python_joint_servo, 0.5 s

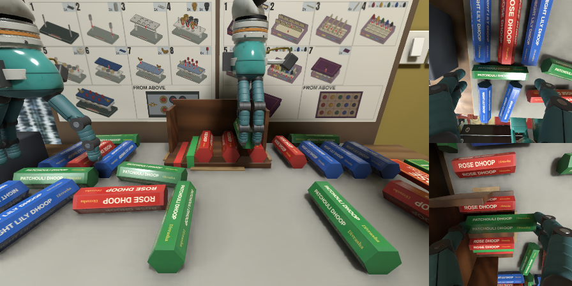R joints 121 41 -99 79 -72 73 59, 561 -60 91, 1 -1 -100, -100 1 -1, 110, tips 0 -64 146, 12 63 147, -12 63 147. L joints 124 77 -113 112 -78 64 -36, 468 259 73, 0 0 -100, 1 -100 0, 120, tips 0 69 146, 12 -68 147, -12 -68 147. Torso joints 421. Base. Head 0 21. Camera 194 0 192, 94 0 -35, 0 -100 0
right.servo_j([2.116, 0.723, -1.731, 1.375, -1.252, 1.283, 1.027])
right.gripper.move(0.110)
right.move_thumb(0.000, -0.064, 0.146)
right.move_index(0.012, 0.063, 0.147)
right.move_middle(-0.012, 0.063, 0.147)
left.servo_j([2.167, 1.350, -1.966, 1.957, -1.364, 1.117, -0.626])
left.gripper.move(0.120)
left.move_thumb(0.000, 0.069, 0.146)
left.move_index(0.012, -0.068, 0.147)
left.move_middle(-0.012, -0.068, 0.147)
torso.move(0.421)
base.move(0.000, 0.000, 0.000)
head.move(0.001, 0.361)

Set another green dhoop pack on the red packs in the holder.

right.servo_j([2.080, 0.704, -1.743, 1.365, -1.277, 1.249, 1.033])
right.gripper.move(0.095)
right.move_thumb(0.000, -0.055, 0.147)
right.move_index(0.012, 0.056, 0.148)
right.move_middle(-0.012, 0.055, 0.149)
left.servo_j([2.103, 1.319, -1.977, 1.946, -1.415, 1.059, -0.603])
left.gripper.move(0.118)
left.move_thumb(0.000, 0.066, 0.146)
left.move_index(0.012, -0.066, 0.147)
left.move_middle(-0.012, -0.066, 0.147)
head.move(0.000, 0.358)
